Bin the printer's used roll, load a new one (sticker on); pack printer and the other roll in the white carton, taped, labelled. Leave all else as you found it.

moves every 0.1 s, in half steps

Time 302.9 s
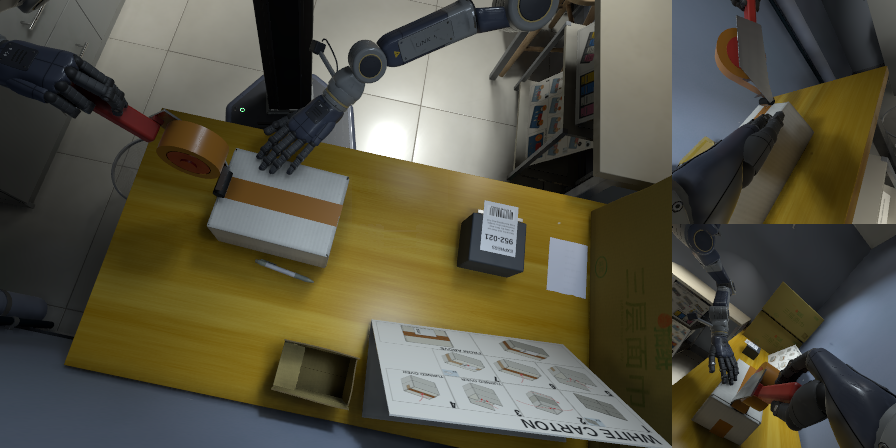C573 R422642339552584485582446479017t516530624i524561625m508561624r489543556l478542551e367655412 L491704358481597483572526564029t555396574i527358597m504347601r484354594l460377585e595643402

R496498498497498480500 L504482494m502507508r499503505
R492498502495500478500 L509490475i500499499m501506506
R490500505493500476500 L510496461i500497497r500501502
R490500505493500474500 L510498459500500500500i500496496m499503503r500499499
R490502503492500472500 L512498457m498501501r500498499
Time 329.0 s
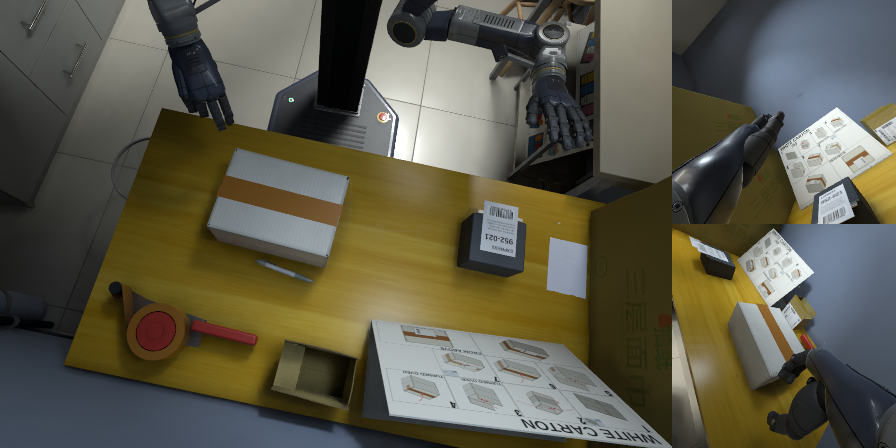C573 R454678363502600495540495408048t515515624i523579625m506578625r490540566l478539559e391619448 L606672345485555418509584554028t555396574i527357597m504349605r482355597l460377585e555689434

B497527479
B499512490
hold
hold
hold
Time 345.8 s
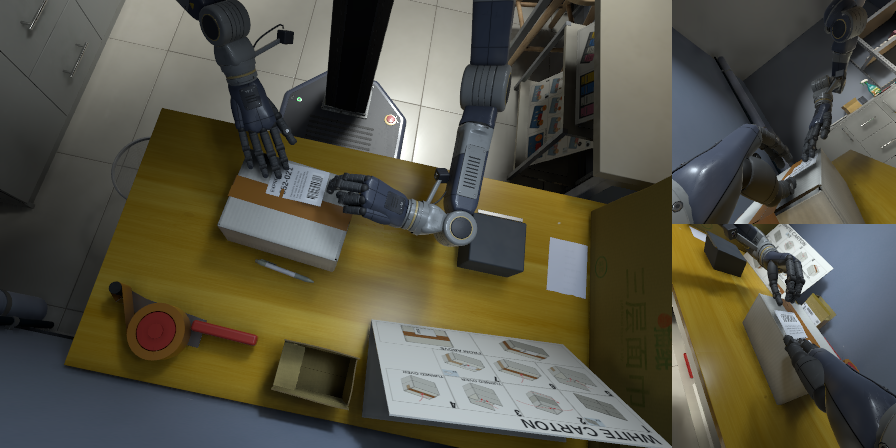C573 R475700360503600492537492408029t555604574i527642598m507654601r482646597l460623585e403644439 L513688326419554524552584486019t514471624i523437626m506438625r490460566l479461559e587673378

R514508497 L500522504
R530506492m496490510
R540508492i500501499m498491509e517518449 Lt501511502
R543508490m501492508e519516445 Lt501513503
R546508491m505493507e521518445 Lt501514503
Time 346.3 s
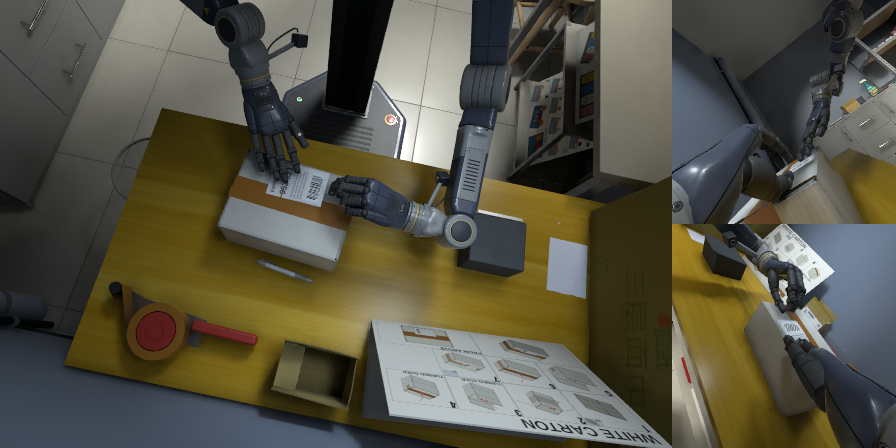C573 R483700358503600492536491407028t555604574i527642598m496652603r482646597l460623585e407649432 L514690326419554524552584485009t515462623i523437626m506438625r490460566l479461559e586672378

R548508493i500501499m507493507e523516445 Lt501516503
R548508493m509493507e525514445 Lt501517503
R546508493m510493508e525512449 Lt501518503
R530508498m509493508e516504465 Lt501519503
Rm507493508 Lt501520503
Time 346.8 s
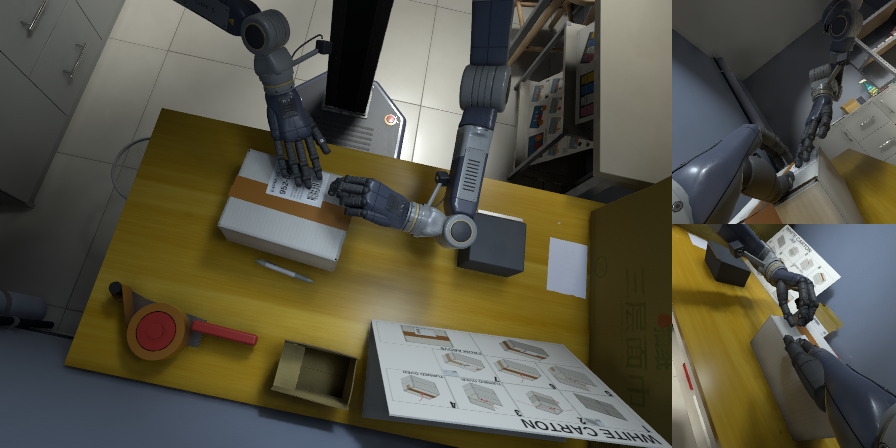C573 R493700356502600492535492407029t555604574i527643597m500653602r482646597l460623585e413654422 L514690326419554524552584485011t515463623i523437626m506438625r490460566l479461559e586672378

Rm507493508 Lt501521503
R504508504m508493507 Lt501521503
Rm509493507 Lt501522503
Rm509493507 Lt501523503
R506504504m509493507 Lt501524503
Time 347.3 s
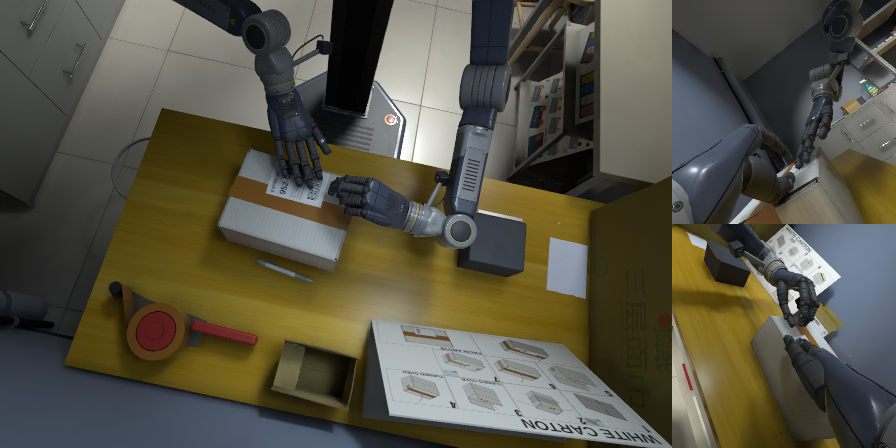C573 R493700356502600492535492407029t555604574i527643597m503653602r482646597l460623585e413654422 L514690326419554524552584485012t515464623i523437626m506438625r490460566l479461559e586672378

R510494501
R514486499m507493507 Lt501525503
R524490497m504495505 Lt501526503
R528498494m503497503 Lt501527503
R520512497m502497502 Lt501527503
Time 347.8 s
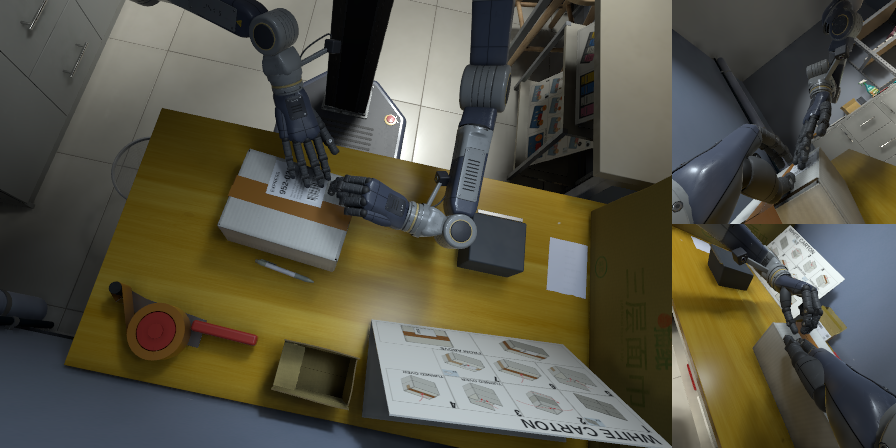C573 R497698355502600494536494407027t555604574i527643597m510649607r482646597l460623585e416654416 L514689326419554524552584485013t515465623i523437626m506438625r490460566l479461559e586672378

R508522500502500500500m501498502 Lt501528503
R502520502m500499501
R500514500m500498503 Lt501528502
Rm499497503 Lt501528502
Rm498497504
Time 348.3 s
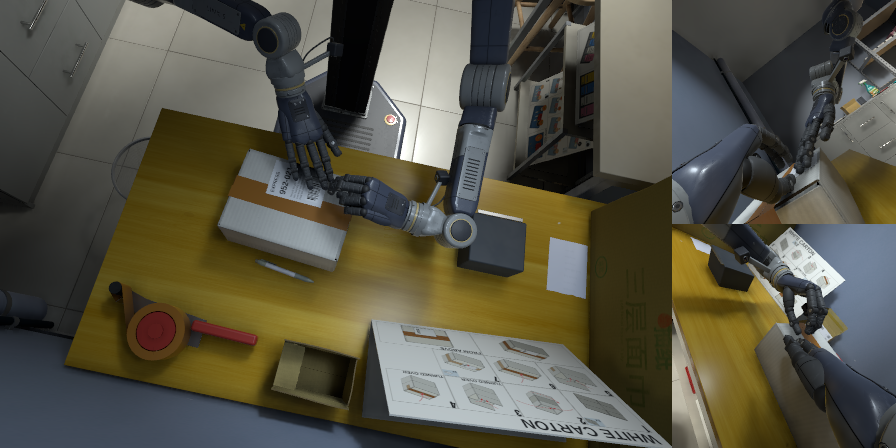C573 R498700355503600492536492407030t555604574i527643597m510654601r482646597l460623585e416656418 L514689326419554524552584485014t515467624i523437626m506438625r490460566l479461559e586672378

Lt501529502
Rm497496505
R498502500m496496504 L498514504t501530502
R498482500 L498492504
R496460502m495496504e491472478 L504464504t502535500i500496500m500496500
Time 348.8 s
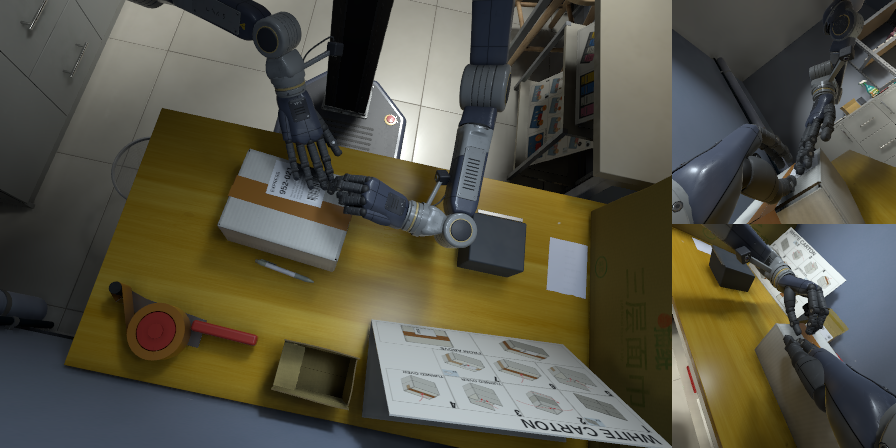C573 R498699355503600494536493407029t555604574i527643597m507652603r482646597l460623585e416655417 L513688326420554524552584485020t515473625i523437626m506438625r490460566l479461559e586672378

R479446523m496498502 L528448494t502539496i500488500m500487500
R461440548502502500500m499502498 L551440485500502500500t501531494i500484500m500484500e529480484
R451440559500504500500 L563434483500504500500t500514496
R449442561 L563434483500504500500t500485501
R449442559502502502500 L563434479500504500500t500477503m500498500
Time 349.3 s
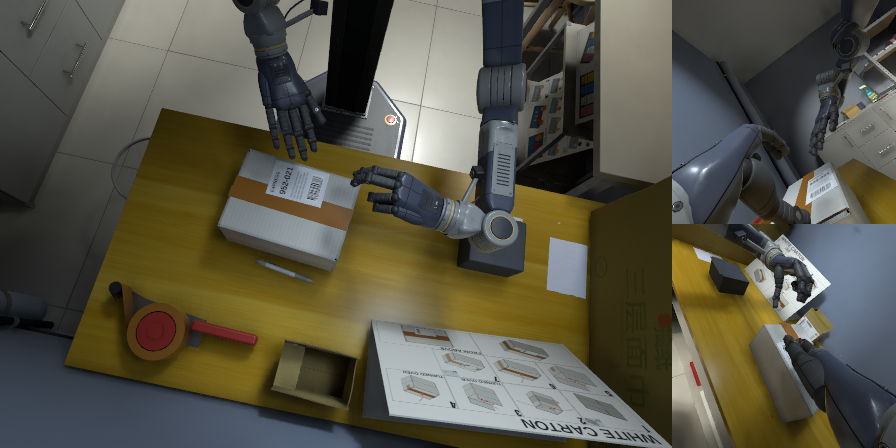C573 R490685364502600494535494406029t555604574i527643597m504652603r482646597l460623585e407647427 L525673322420555526553584485074t517511621i523422626m506422625r490460566l479461559e594668375

R449444557502504502500m500501499 L563436477500504500500t500479502
R449444557e467452584 L563436479500504500500
R449442559500502500500e475450596 L559442481500504500500t498495500
R449442559500504500500e486454605 L536464490
R455450553 L512486499
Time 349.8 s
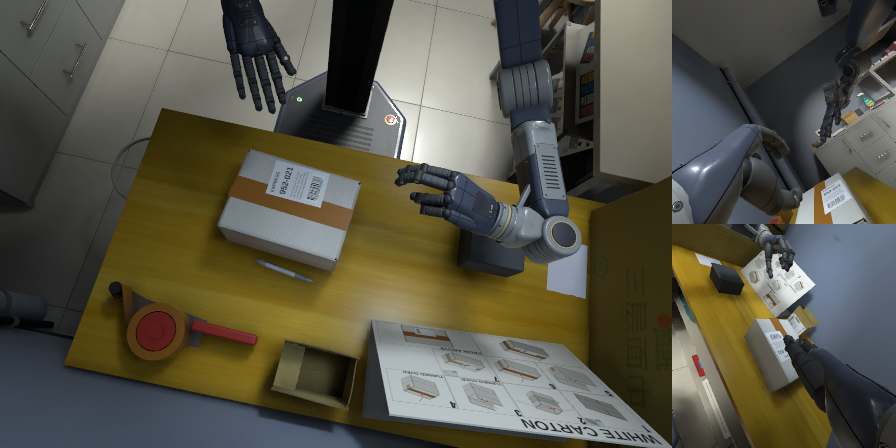C573 R475669380502600494532494406029t555604574i527643597m504653602r482646597l460623585e400635451 L541657316421555528552584483051t516487624i523421626m506421625r490460566l479461559e598659368

R474470531
hold
hold
hold
hold
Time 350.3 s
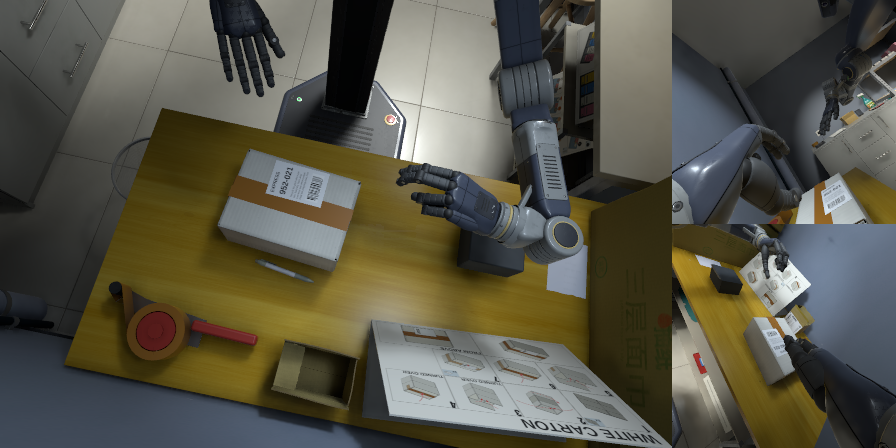C573 R470664385502600495531494405030t555604574i527643597m504653602r482646597l460623585e400632459 L542657316421555528552584483050t515486624i523421626m506421625r490460566l479461559e598658368

hold
hold
hold
L500500502
hold
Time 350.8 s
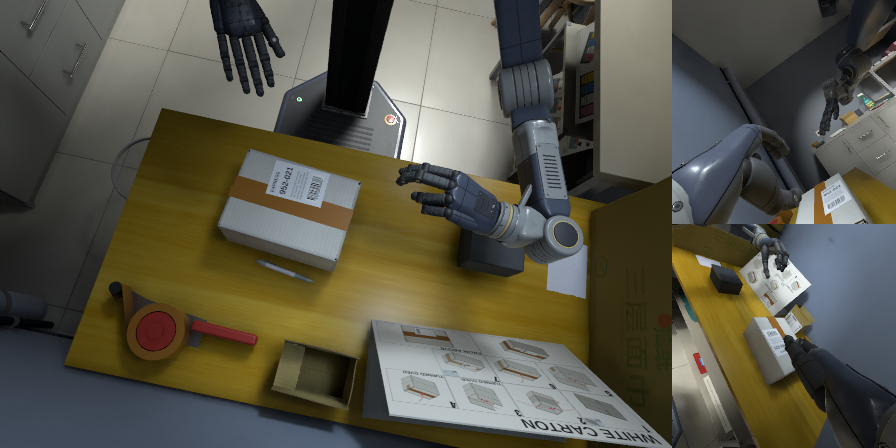C573 R470664385502600495531494405030t555604574i527643597m504653602r482646597l460623585e400632459 L542657316421555528552584483050t515486624i523421626m506421625r490460566l479461559e598659368

hold
hold
hold
hold
hold
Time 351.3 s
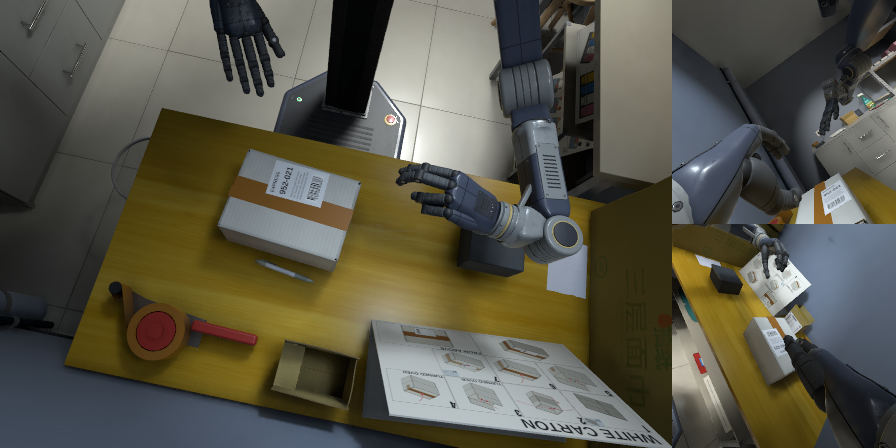C573 R470664385502600495531494405030t555604574i527643597m504653602r482646597l460623585e400632459 L542657316421555528552584483050t515486624i523421626m506421625r490460566l479461559e598659368

done
